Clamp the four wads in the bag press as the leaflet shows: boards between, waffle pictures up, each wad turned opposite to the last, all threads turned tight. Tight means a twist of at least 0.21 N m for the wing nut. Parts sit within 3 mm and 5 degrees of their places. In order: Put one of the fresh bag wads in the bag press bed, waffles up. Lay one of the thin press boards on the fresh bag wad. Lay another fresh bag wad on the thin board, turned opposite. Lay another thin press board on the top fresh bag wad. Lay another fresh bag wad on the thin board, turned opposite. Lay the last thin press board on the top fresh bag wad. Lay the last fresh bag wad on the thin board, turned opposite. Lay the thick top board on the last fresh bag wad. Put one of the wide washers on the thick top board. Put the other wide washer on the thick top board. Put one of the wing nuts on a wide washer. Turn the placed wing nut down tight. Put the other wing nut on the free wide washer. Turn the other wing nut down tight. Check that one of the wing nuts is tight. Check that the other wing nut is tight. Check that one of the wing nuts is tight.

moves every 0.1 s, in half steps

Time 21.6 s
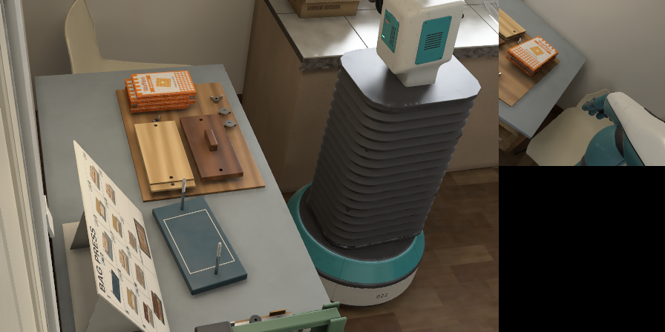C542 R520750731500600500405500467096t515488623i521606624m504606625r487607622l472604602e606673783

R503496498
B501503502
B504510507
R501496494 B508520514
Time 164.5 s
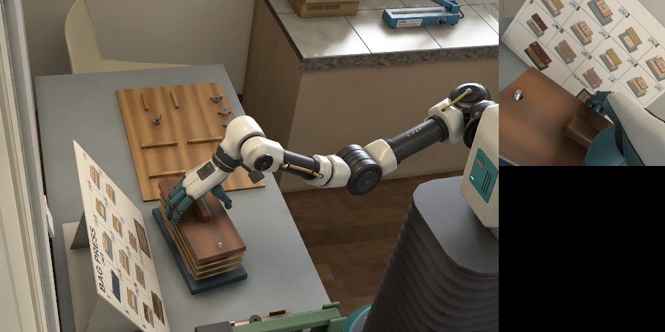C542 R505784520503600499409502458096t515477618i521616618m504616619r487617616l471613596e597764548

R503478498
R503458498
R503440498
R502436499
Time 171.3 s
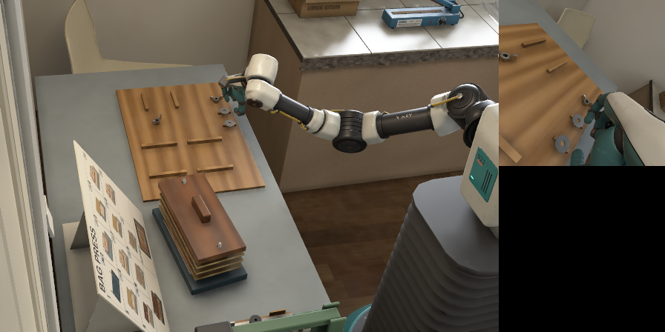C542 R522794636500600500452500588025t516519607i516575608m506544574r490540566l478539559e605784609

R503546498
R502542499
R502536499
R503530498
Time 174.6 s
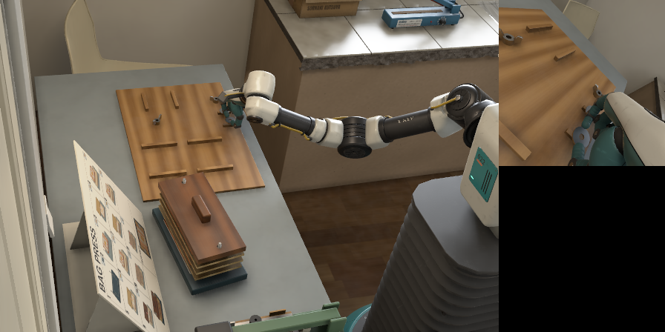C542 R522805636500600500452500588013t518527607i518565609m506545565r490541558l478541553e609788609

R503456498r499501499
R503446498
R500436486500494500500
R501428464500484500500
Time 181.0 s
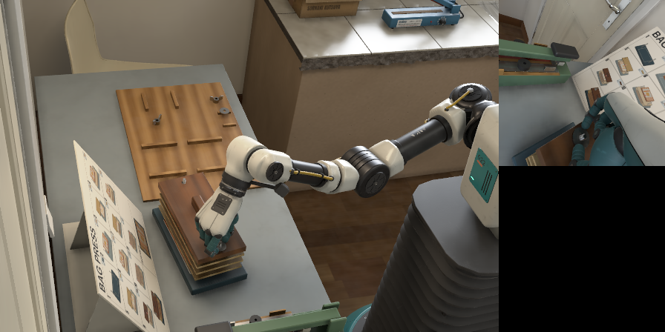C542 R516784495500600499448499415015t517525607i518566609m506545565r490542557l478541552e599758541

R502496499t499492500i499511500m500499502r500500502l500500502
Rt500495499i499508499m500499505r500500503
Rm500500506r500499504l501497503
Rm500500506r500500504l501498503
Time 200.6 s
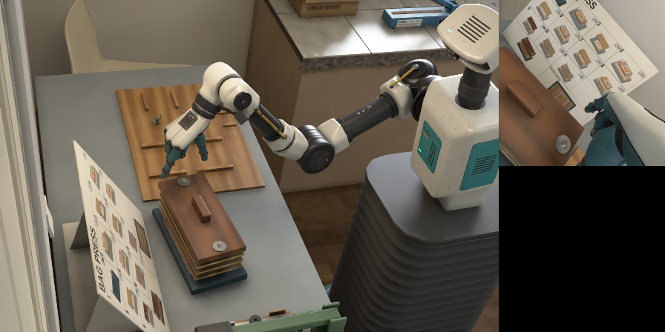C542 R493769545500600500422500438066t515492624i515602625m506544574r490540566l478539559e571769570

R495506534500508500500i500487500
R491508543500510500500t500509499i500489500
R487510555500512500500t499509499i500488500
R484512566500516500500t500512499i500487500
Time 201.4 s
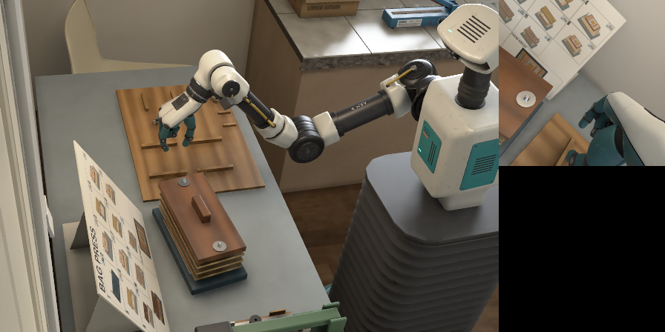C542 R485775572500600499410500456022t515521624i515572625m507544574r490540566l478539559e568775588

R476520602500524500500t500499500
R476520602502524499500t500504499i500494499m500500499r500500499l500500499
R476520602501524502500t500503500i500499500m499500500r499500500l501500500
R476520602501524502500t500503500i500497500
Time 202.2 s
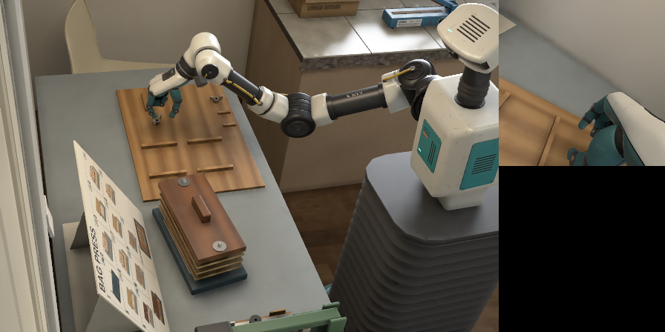C542 R474785614501600499401501488018t515524624i515570625m506544574r490540566l478539560e567776613

R479520588501520502500
R483520572501516502500
R489524551501512502500
R494524532503510501500
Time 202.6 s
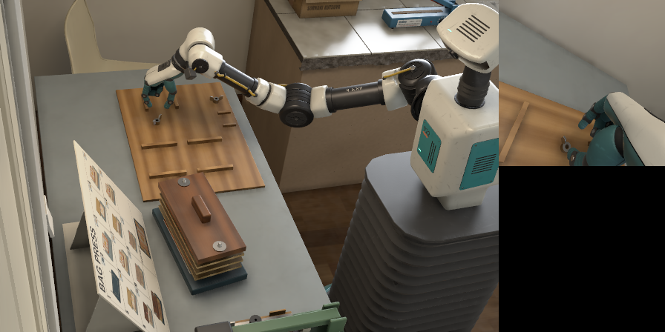C542 R470790629500600499400500500018t515524624i515570625m506544574r490540566l478539560e567773620

R499516517
hold
hold
R503496498
hold
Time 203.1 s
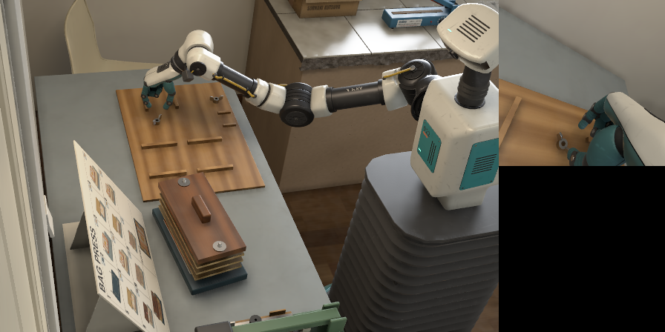C542 R469793631500600500400500503018t515524624i515570625m506544574r490540566l478539560e567773621

R503508498
R503530498498500501500
R503544498
R503542501
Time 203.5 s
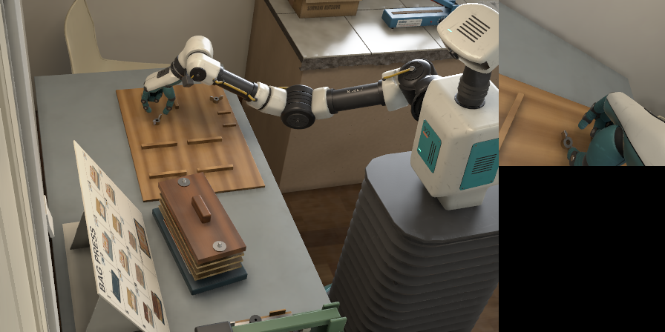C542 R469798631500600500400500503018t515524624i515570625m506544574r490540566l478539560e568776621

R503532501
R503526498
R503520498
R503512498
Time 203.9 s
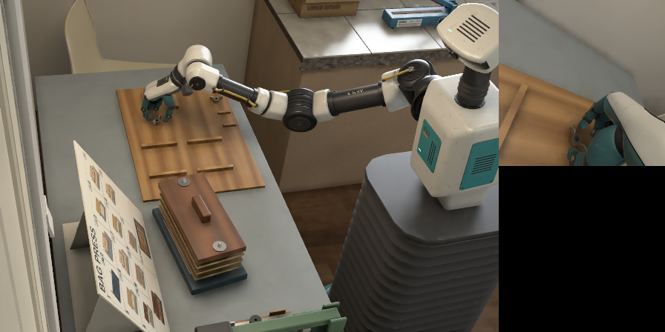C542 R469805631500600500400500503018t515524624i515570625m506544574r490540566l478539560e570778621

R502506499
R503502498
hold
hold
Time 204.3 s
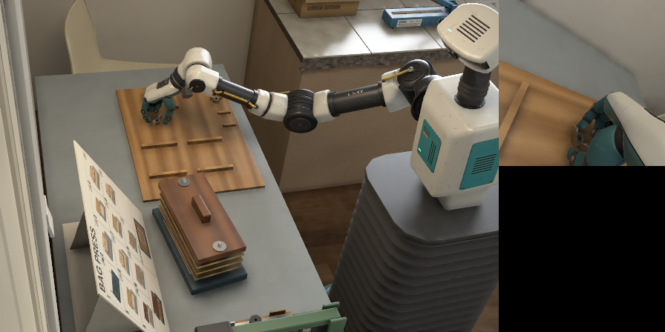C542 R469806631500600500400500503018t515524624i515570625m506544574r490540566l478539560e570779621

hold
Rt500503500i500496500
hold
Ri500496500
Rt500503500i500496500
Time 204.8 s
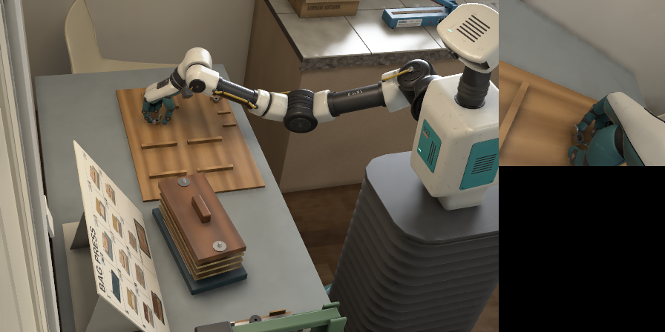C542 R469806631500600500400500503013t515527624i515566625m506544574r490540566l478539560e570779621

Ri500496500
Rt500503500i500496500
Ri500496500
Rt499503500i500496500
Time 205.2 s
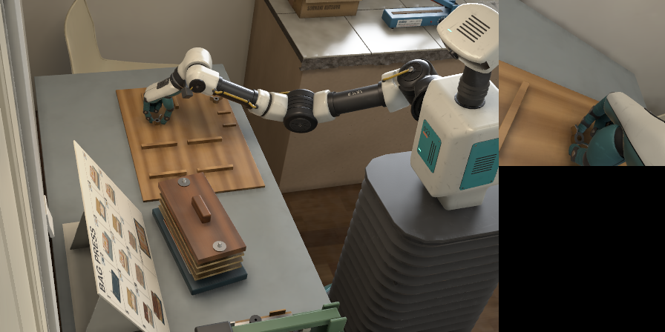C542 R469806631500600500400500503008t516530624i516562625m506544574r490540566l478539560e570779621

Ri500495500
Rt500503500i501495500
Rt501502500i501497499
Rt501509498i501491497m500500498r500500498l501501498
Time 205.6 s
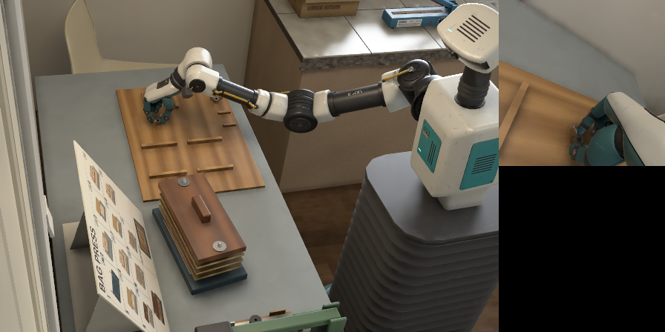C542 R469806631500600500400500503006t515530624i516559626m506544574r490540566l478539560e570779621

Rt502515495i502486494m500500497r500500497
Rt502516495i503485494m500500497r500500497l501500497
Rt502517495i503484494m500500497r500500497l501500497
Rm500500497r500500497
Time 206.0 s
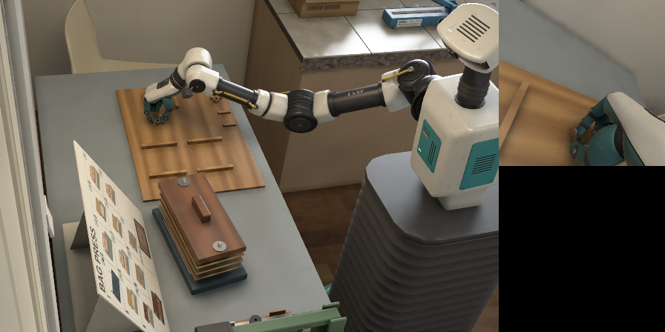C542 R469806631500600500400500503004t515532624i517558625m506544570r490540562l479540556e570779621

Rm500500497r500500497l500500498
Rm500500497r500500497l500500498
hold
Rm500500497r500501497l500501498
R502492499
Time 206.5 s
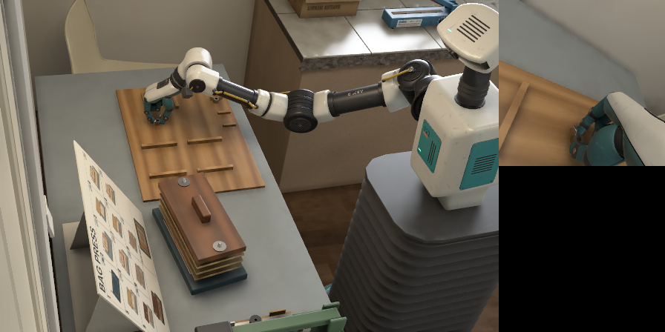C542 R469806631500600500400500503004t515532624i517558625m506544567r490540559l479540553e570779621

R502488499m500500497l500501498
R502482499r499501499
R504478500
R504472500m500501499r500501499l500501499
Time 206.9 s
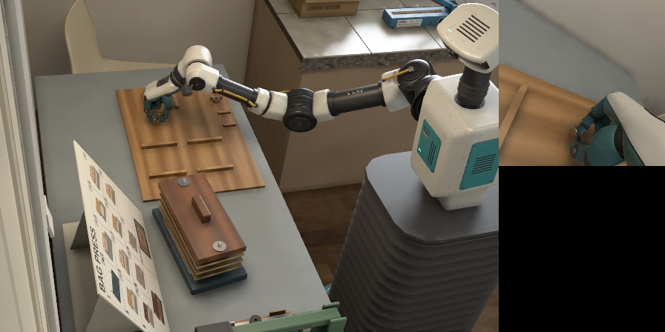C542 R469804631500600500400500503004t515532624i517558625m507544564r490541557l478541551e570778621

R503466498
R502456496
R501446494r500501499
R505436481500502500500
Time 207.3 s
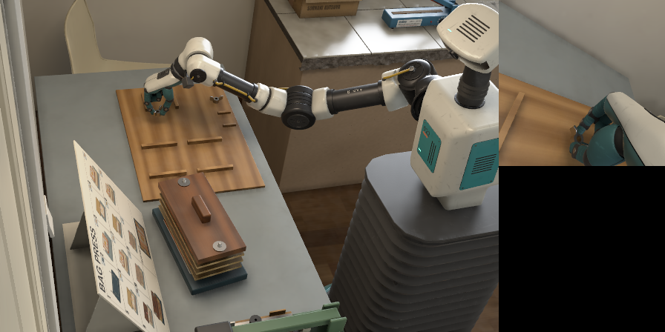C542 R469796631500600500400500503004t515532624i517558625m507545563r490542556l478542551e568775621

R505428459500506500500
R507424432500510500500
R507426413500514500500
R508430403502516499500
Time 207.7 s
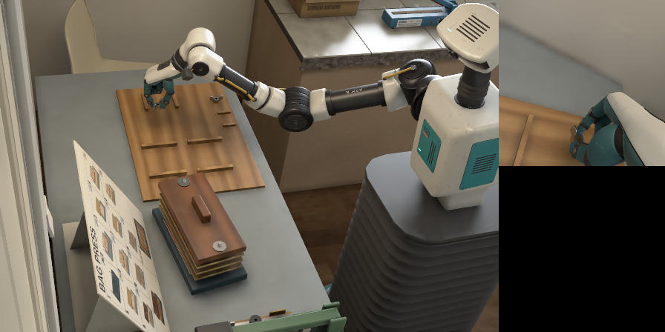C542 R470783620500600499400500509004t515532624i517558625m507545563r490543556l478542551e565772612

R508434403502516499500
R507438409500514500500
R508446422500512500500
R508454436500510500500
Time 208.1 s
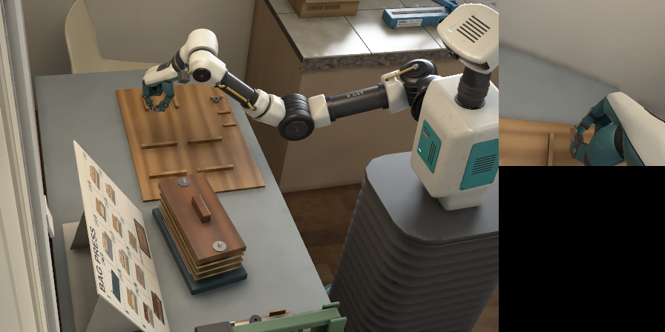C542 R471771602500600500402500519004t515532624i517558625m507545563r490543556l478542551e562766597

R506462449500508500500
R504474465
R503486482500502500500
hold
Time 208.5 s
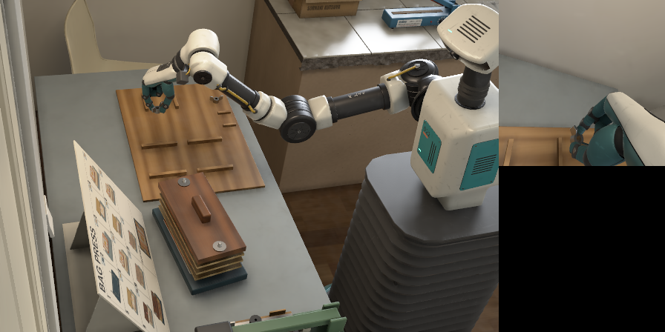C542 R472766594500600500403500523004t515532624i517558625m507545563r490543556l478542551e562763590

hold
hold
Rt503516494 B497503505
B489511519
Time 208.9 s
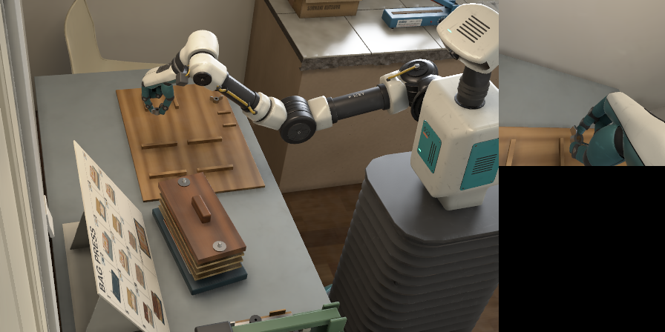C542 R472767592500600499402500522004t516533624i517559625m507545563r490543556l478542551e562763590

B477521536
B468528549
B466530554
B468529552
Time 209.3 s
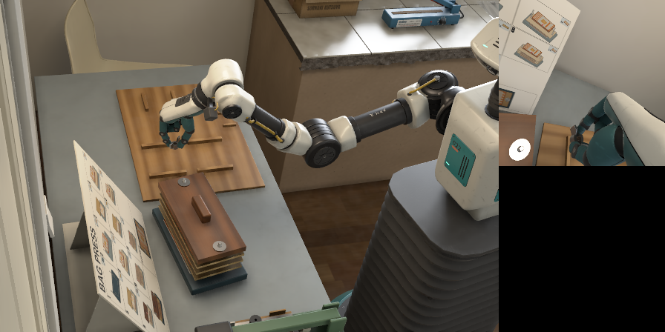C542 R488765555499600500400499507004t516533624i517559625m507545563r490543556l478542551e574763569

B476522539
B487511520
hold
hold
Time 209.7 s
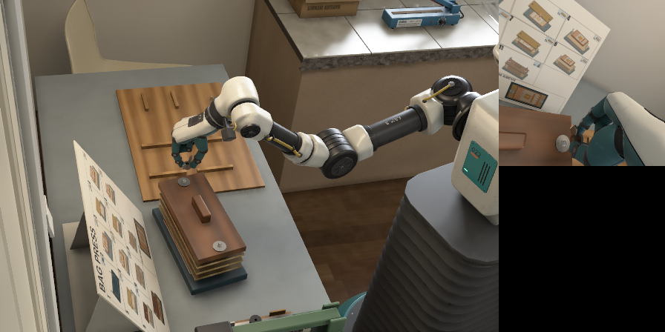C542 R494766544500600500400500502004t516533624i517559625m507545563r490543556l478542551e582762559

hold
hold
R513488494
hold
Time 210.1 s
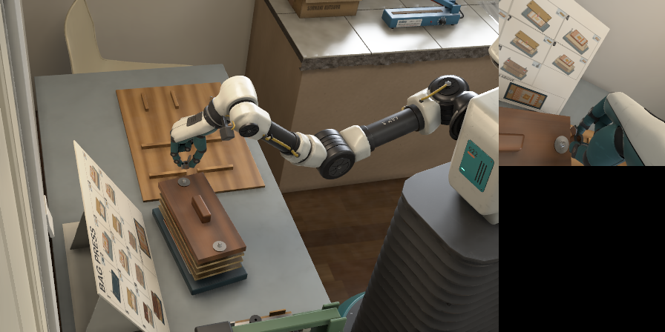C542 R494766544500600500400500502004t516533624i517559625m507545563r490543556l478542551e582763559

hold
hold
hold
hold
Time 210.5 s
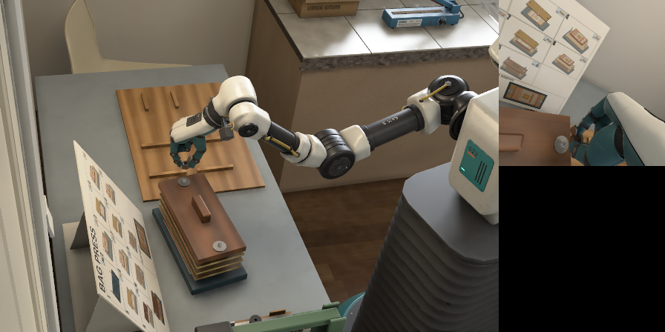C542 R494766544500600500400500502004t516533624i517559625m507545563r490543556l478542551e582763559

R504510500
R504522500
R504522500
hold
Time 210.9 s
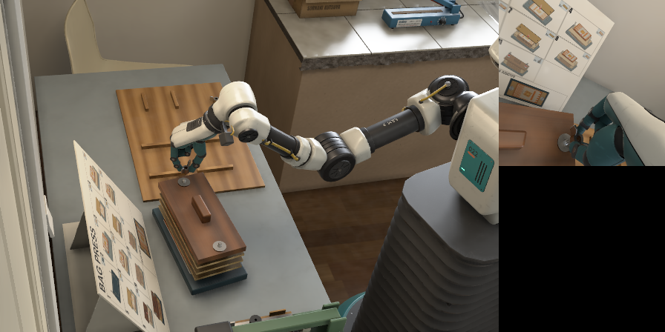C542 R494770544500600500400500502004t516533624i517559625m507545563r490543556l478542551e583765560

hold
hold
R502506499
R500514500
R500518500
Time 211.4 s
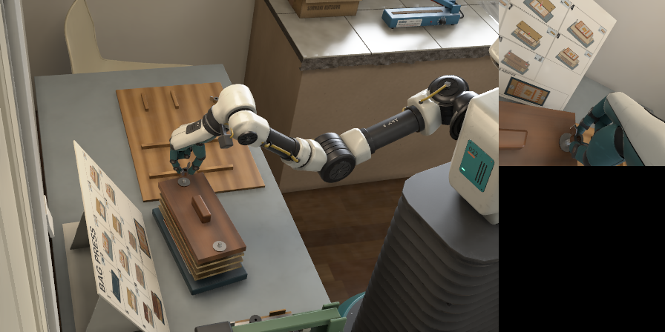C542 R493772544500600500400500502004t516533624i517559625m507545563r490543556l478542551e583766560

R500514500
R502510499
R503508498
R503506498
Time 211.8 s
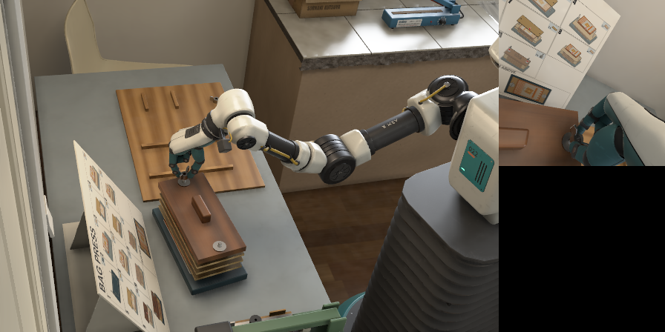C542 R493775544500600500400500502004t516533624i517559625m507545563r490543556l478542551e584768561

R503504498
R503504501
R503504501
R503502501
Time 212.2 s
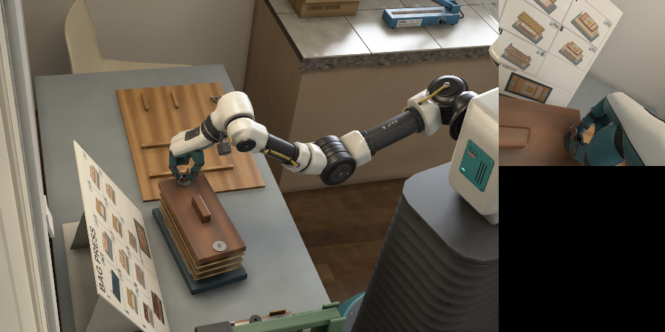C542 R493777544500600500400500502004t516533624i517559625m507545563r490543556l478542551e584769561

R503500498
R503500498
R503500498
hold
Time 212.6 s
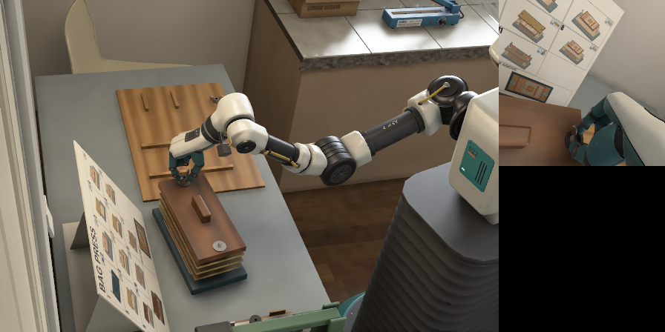C542 R493778544500600500400500502004t516532624i516558625m507545563r490543556l478542551e584770561

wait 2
Rt501508498i501492497
Rt501500500i500499500
Rt500498500i500502500
Rt500496500i500504500
Rt500490500i500512500m500500502r500499502l500499501
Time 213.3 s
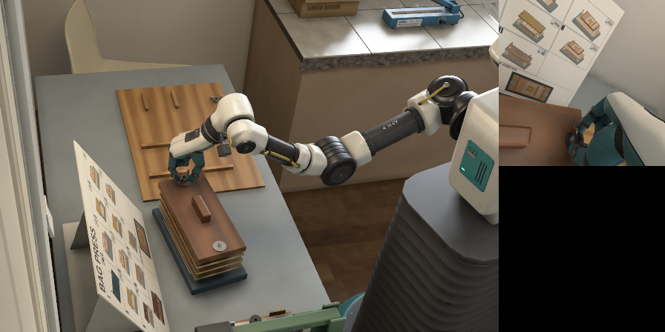C542 R493778544500600500400500502010t516528624i516562625m507545563r490543556l478542551e584770561

R503496501t499483500i499520500m500501504r500498506l501497503
Rt499488500i499515500m500500506r500499505l500499504
Rm500500506r500499503l500499503
Rm500499505r500500502l500499505
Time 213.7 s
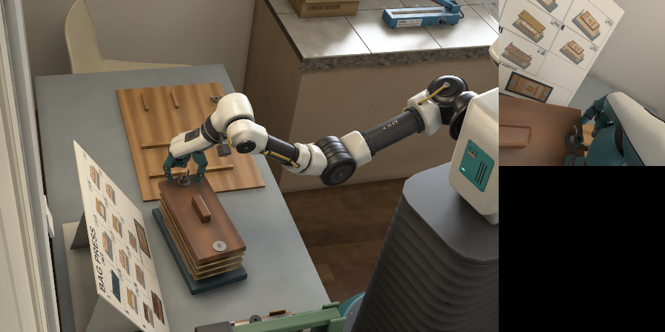C542 R493778544500600500400500502032t515515624i515579626m507545570r490541561l478540555e584770561

Rm500499504r500500502
Rm500499503r500500502l501500504
Rr500500502
Rr500500502
Rr500500502
hold
R502496499
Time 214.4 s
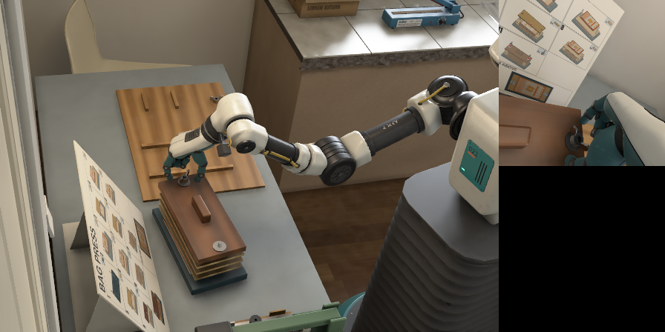C542 R493778544500600500400500502032t515514624i515579626m507544574r490541565l479539560e584770561

R490492499
R478486495
R473488484
R476494473
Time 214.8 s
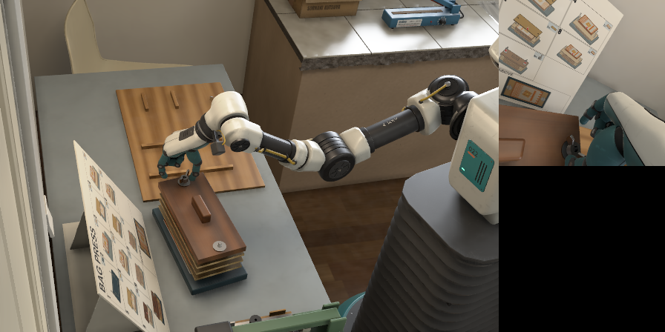C542 R489776543500600500400500502032t515514624i515579626m507544574r490541565l479539560e583765560

R472496477
R467496492
R469496515
R478496530
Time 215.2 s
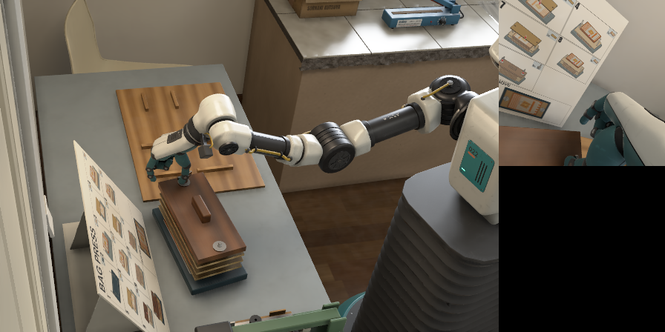C542 R483777541501600500400501502034t515513624i515579626m507544574r490541565l479539560e580756559

R495496538
R514496538
R531498528
R542498511t496499501
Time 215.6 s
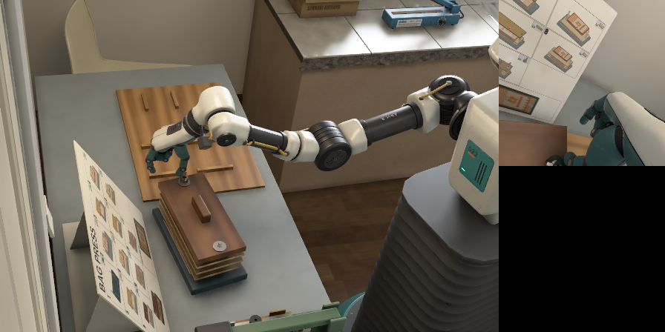C542 R483776548500600499400500502029t517518624i515579626m507544574r490541565l479539560e580760563

R542498488t496497501
R533498470t498495501
R514496458
R494498459t502497500
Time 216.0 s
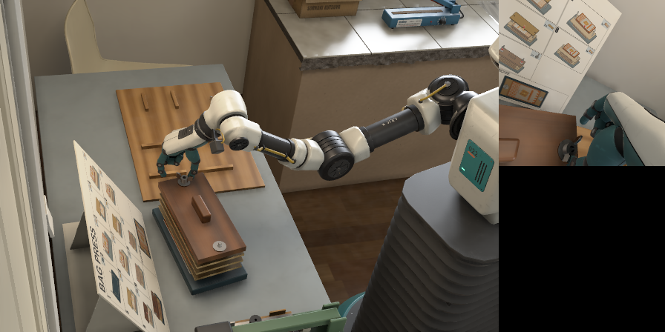C542 R489777544500600500400500502033t512514625i515579626m507544574r490541565l479539560e583765561

R475496471t503498500
R465496489t504500500
R466496509t504502500
R474496526t503504500
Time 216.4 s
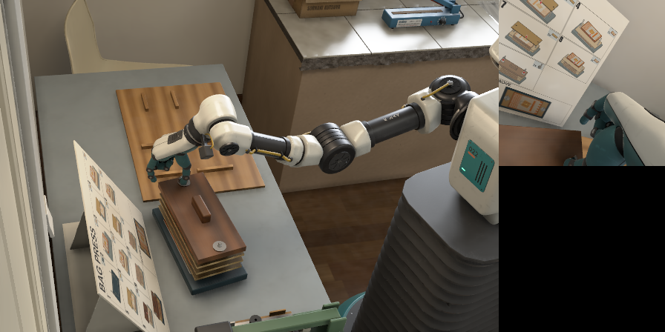C542 R483777541501600500400501502037t515510625i515579626m507544574r490541565l479539560e580756558

R493496537t501505500
R511496540t498505499
R529496531t497503499
R540498515t495500500
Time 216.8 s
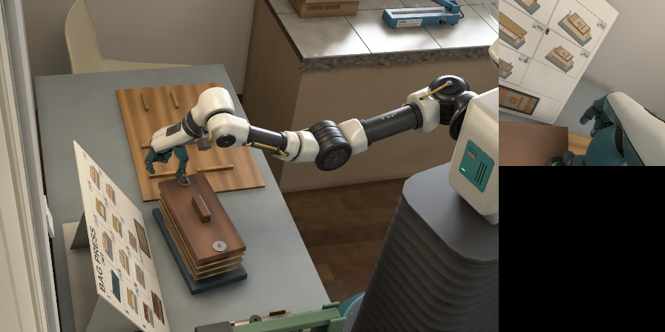C542 R483777547500600499400500502027t519519624i515579626m507544574r490541565l479539560e580760563

R542498493t495496500
R536500475t496494501
R520498460t499493501
R500498458t501494501
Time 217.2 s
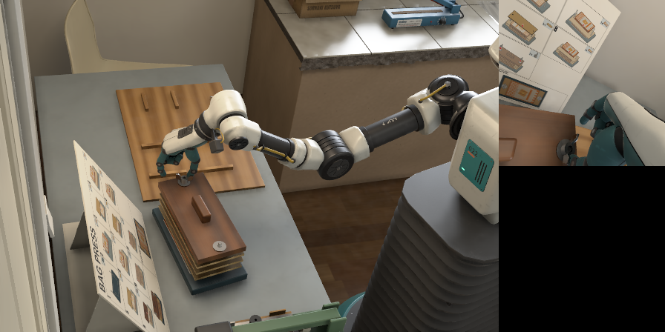C542 R489777545500600500400500502032t511515624i515579626m507544574r490541565l479539560e583766561

R479496466t503497500
R466496483
R465496505t504502500
R473496524t504504500
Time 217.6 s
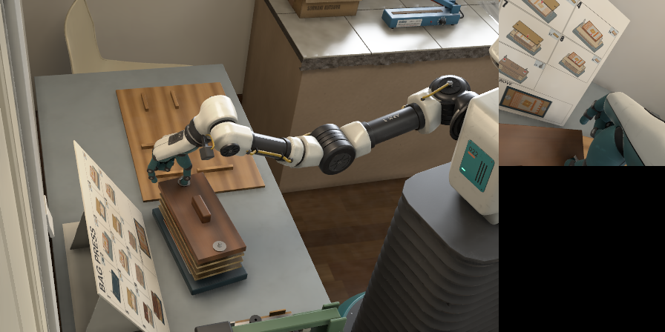C542 R483777540501600500400501502037t514509624i515579626m507544574r490541565l479539560e580757558

R489496535t502505500
R505496539t499505500
R524498535t495504500
R540498522t495501500
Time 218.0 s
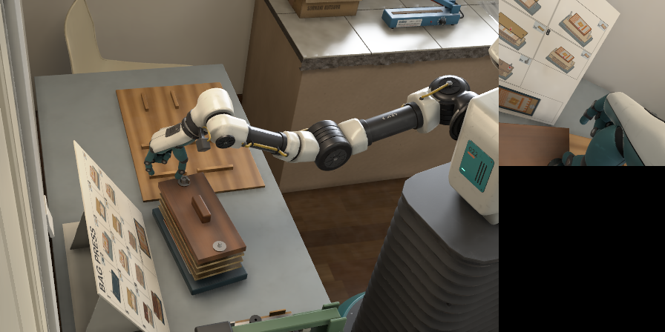C542 R482777547500600499400500502029t519518624i515579626m507544574r490541565l479539560e580759562

R544498499t494497500
R538500479t496494500
R523498462t498493500
R504498457t501494500
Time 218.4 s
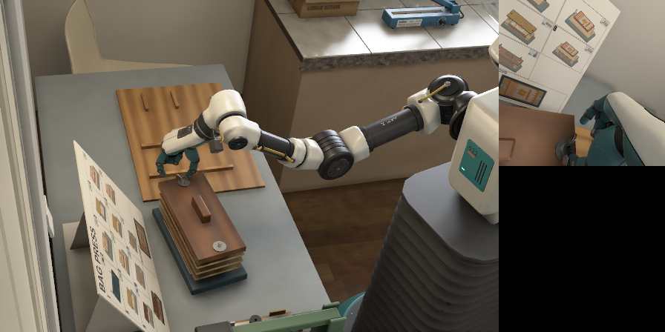C542 R489777545500600500400500502031t511516624i515579626m507544574r490541565l479539560e583766561

R483498466t503496500
R470498478
R467496499t504501501
R471496518t504503501
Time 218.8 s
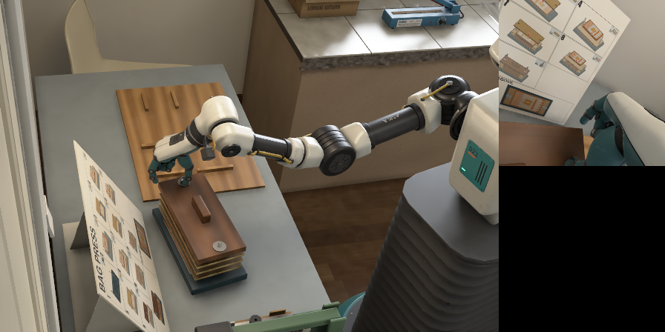C542 R484778540500600500400500502038t514509624i515579626m507544574r490541565l479539560e581758558

R485496533t503505501
R501496539t500507500
R519498535t495506500
R533498527t492503499
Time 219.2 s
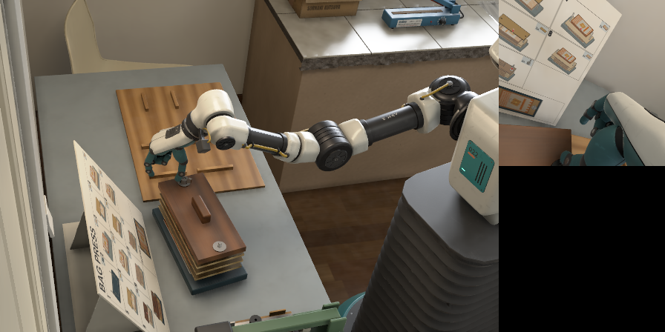C542 R482777546500600499400500502028t522518625i515579626m507544574r490541565l479539560e580759562

R541500505t491498500
R539500487t492493500
R528502469t495490501
R511500460t499489501
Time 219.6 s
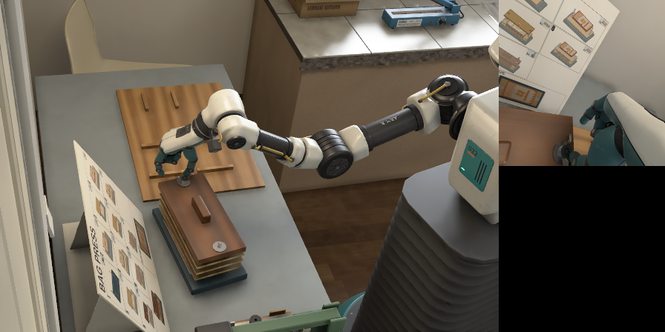C542 R488777546499600500400499502027t510519624i515579626m507544574r490541565l479539560e582765562

R492500465t503491501
R479502473t506494500
R470502493t508498500
R471502506t509503500
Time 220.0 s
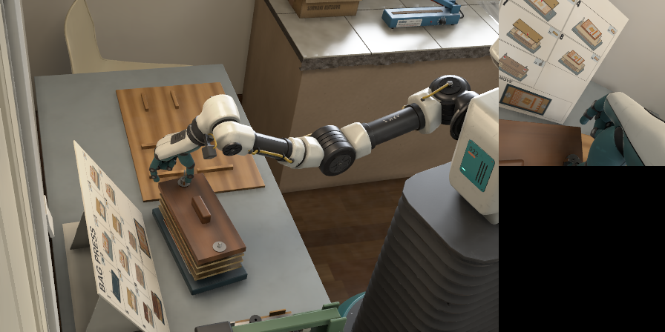C542 R485777541501600500400501502042t511505624i515579626m507544574r490541565l479539560e581758559

R481500512t507508501
Rt503510501
Rt500511500
R503496501t498510500
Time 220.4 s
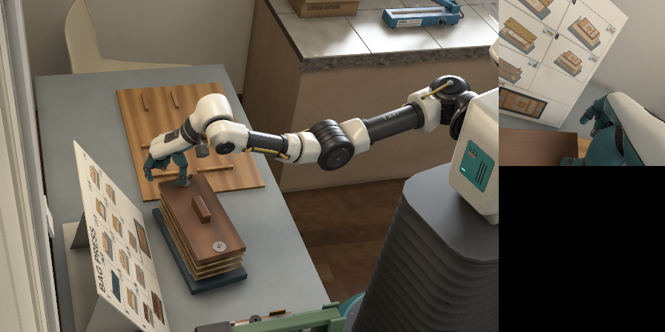C542 R482778542500600500400500502036t519510625i515579626m507544574r490541565l479539560e580756559

hold
Rt496508500
Rt496508499
Rt495508499
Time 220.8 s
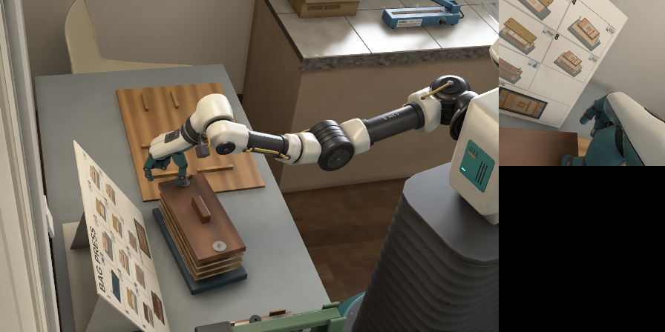C542 R482778542500600500400500502034t518513625i515579626m507544574r490541565l479539560e580756559

Rt495507499
Rt495507499
Rt495506499
Rt496508499i500495500
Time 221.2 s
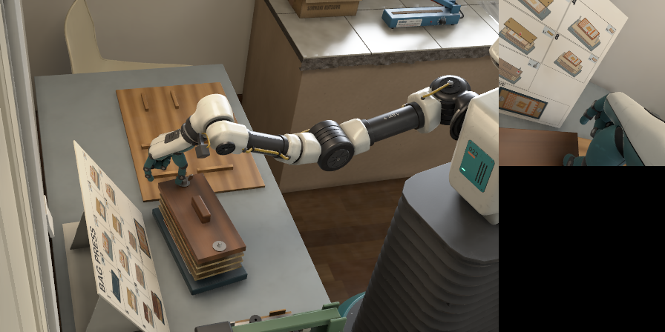C542 R482778542500600499400500502032t517515624i515579626m507544574r490541565l479539560e580756559

R503484501t498506500
R503472501t498505500i500495500
R504458502501500502500t498505500i500495500
R506450510501502502500t498505500
